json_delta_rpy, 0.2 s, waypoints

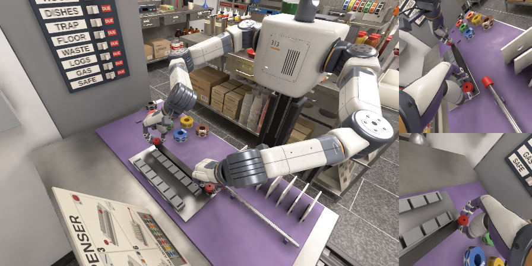R 652 -171 60, 0 0 -100, 54 -84 0, 22, tips 15 27 124, 24 64 126, 6 64 125, -10 43 56, -22 42 51. L 651 109 60, -1 -1 -100, 4 100 -1, 22, tips 15 -27 125, 24 -65 126, 6 -64 125, -10 -43 56, -22 -42 51. Base. Camera 930 323 568, -55 -53 -65, -71 70 4

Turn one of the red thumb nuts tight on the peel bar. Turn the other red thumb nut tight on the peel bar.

{"right": {"position": {"x": -1.2, "y": -0.1, "z": -0.1}, "rotation": {"roll": -0.1, "pitch": 0.1, "yaw": 24.0}, "grip": 0.33, "thumb": {"thumb_x": -0.5, "thumb_y": -3.5, "thumb_z": 0.0}, "index": {"index_x": 0.1, "index_y": 5.3, "index_z": 0.1}, "middle": {"middle_x": 0.0, "middle_y": 5.2, "middle_z": 0.0}, "ring": {"ring_x": -0.1, "ring_y": 0.3, "ring_z": -0.3}, "little": {"little_x": 0.4, "little_y": 0.0, "little_z": 0.0}}, "left": {"position": {"x": -0.3, "y": 0.1, "z": 0.4}, "rotation": {"roll": 0.4, "pitch": -0.1, "yaw": 23.8}, "grip": 0.35, "thumb": {"thumb_x": 0.3, "thumb_y": 5.1, "thumb_z": 0.1}, "index": {"index_x": -0.1, "index_y": -5.7, "index_z": 0.0}, "middle": {"middle_x": 0.0, "middle_y": -6.2, "middle_z": 0.1}, "ring": {"ring_x": 0.1, "ring_y": 1.6, "ring_z": 3.6}, "little": {"little_x": 0.0, "little_y": 1.5, "little_z": 3.0}}, "base": {"forward": 0.0, "left": 0.1, "turn_left": 0.0}}
